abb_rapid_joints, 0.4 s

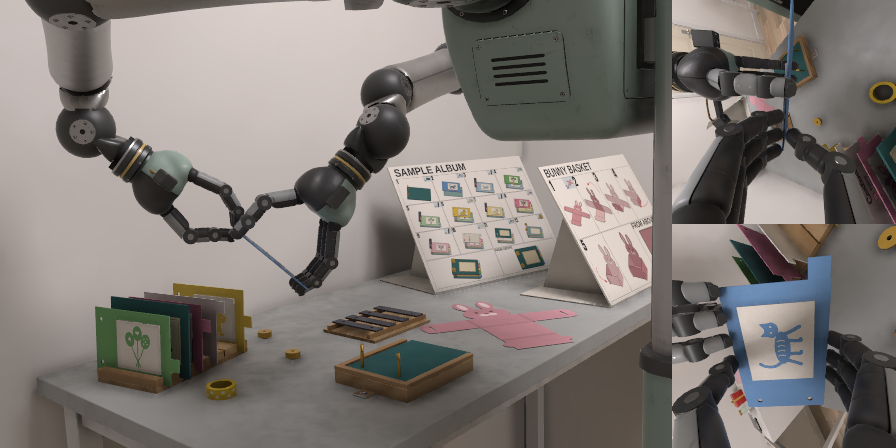R joints 79 22 -103 124 -37 -45 -68, 426 121 191, 40 58 -71, -40 -58 -71, 97, tips 0 -61 145, 23 53 146, 0 53 146, -23 53 146. L joints 90 38 -104 77 -71 54 7, 501 133 232, -45 -64 -62, 36 51 -78, 2, tips 0 11 145, 23 -9 147, 0 -9 147, -23 -8 147. Torso joints 817. Base. Camera -289 830 376, 64 -76 -14, -77 -64 -4
T_ROB_R: MoveAbsJ [79.0,22.4,-103.2,124.1,-37.4,-44.9,-68.4], vmax, fine, tool0;
T_ROB_R: g_MoveTo 96.6;
T_ROB_R: Set_thumb [0.0,-61.4,144.8];
T_ROB_R: Set_index [23.0,53.0,146.3];
T_ROB_R: Set_middle [0.0,52.9,146.5];
T_ROB_R: Set_ring [-23.0,52.9,146.5];
T_ROB_L: MoveAbsJ [89.8,38.3,-104.1,77.2,-70.8,53.9,6.6], vmax, fine, tool0;
T_ROB_L: g_MoveTo 1.9;
T_ROB_L: Set_thumb [0.0,11.0,144.8];
T_ROB_L: Set_index [23.0,-8.9,146.8];
T_ROB_L: Set_middle [0.0,-8.6,146.7];
T_ROB_L: Set_ring [-23.0,-8.4,146.6];
Set_torso [817.1];
Set_base [0.0,0.0,0.0];

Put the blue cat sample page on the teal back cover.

T_ROB_R: MoveAbsJ [80.7,19.3,-101.6,126.6,-57.3,-42.8,-38.3], vmax, fine, tool0;
T_ROB_R: g_MoveTo 81.9;
T_ROB_R: Set_thumb [0.0,-49.8,145.6];
T_ROB_R: Set_index [23.0,47.3,146.7];
T_ROB_R: Set_middle [0.0,47.6,147.2];
T_ROB_R: Set_ring [-23.0,47.7,147.2];
T_ROB_L: MoveAbsJ [97.9,40.6,-111.2,82.5,-64.6,48.2,-10.4], vmax, fine, tool0;
T_ROB_L: g_MoveTo 9.3;
T_ROB_L: Set_thumb [0.0,14.7,144.9];
T_ROB_L: Set_index [23.0,-12.1,146.8];
T_ROB_L: Set_middle [0.0,-12.0,146.7];
T_ROB_L: Set_ring [-23.0,-11.9,146.7];
Set_base [0.1,0.0,0.0];
